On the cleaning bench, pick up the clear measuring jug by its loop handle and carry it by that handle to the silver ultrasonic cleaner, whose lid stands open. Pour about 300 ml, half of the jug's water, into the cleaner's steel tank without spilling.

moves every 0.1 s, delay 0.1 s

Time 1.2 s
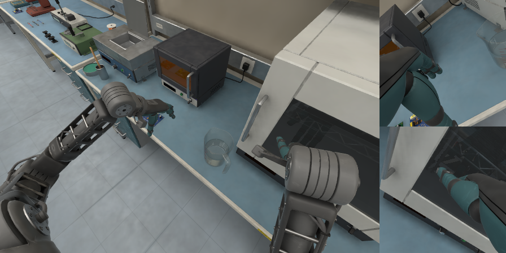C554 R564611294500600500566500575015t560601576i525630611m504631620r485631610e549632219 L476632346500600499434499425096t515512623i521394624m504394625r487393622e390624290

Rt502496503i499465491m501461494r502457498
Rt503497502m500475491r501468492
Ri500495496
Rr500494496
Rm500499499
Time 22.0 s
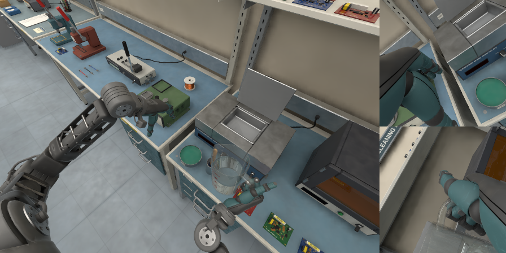C554 R551624302516473595598498483000t554600578i522539559m505540553r488543549e556649181 L476632346500600499434499425096t515512623i521394624m504394625r487393622e390624289

R535493534500499499500e518488522
R537493537498499498500
R537493539498498498500
R537494539497498498500
R537495539496498498500e512482526
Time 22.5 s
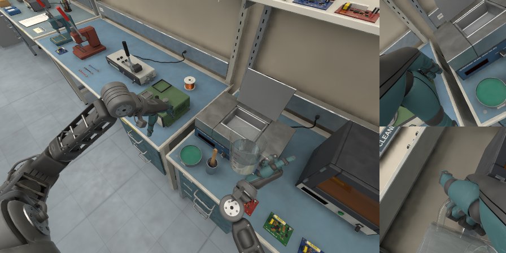C554 R570621321512473596599492486000t554600578i522539559m505540553r488543549e564642195 L476632346500600499434499425096t515512623i521394624m504394625r487393622e390624289

R536495540495498498500e512480528
R535495541494498497500e510478529
R535496541493499497500e507478530
R533496539492499496500e506476530
R530496537490499496500
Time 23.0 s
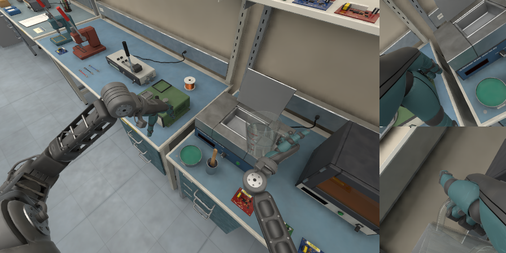C554 R585620340508481598598485489000t554600578i522540559m505540553r488543549e568633206 L476632346500600499434499425096t515512623i521394624m504394625r487393622e390624289

R523496531489499495500
R515497524488499494500
R509498517489500494500
R505498513490500495500
R502498509492500496500
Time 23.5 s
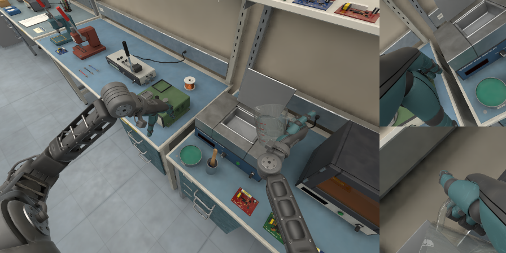C554 R594619353505497600596472494000t554600578i522540559m505540553r488543549e569623217 L476632346500600499434499425096t515512623i521394624m504394625r487393622e390624289

R501499506493500496500
R500499504494500497500
R500498504495500498500
R500498503497500499500
hold
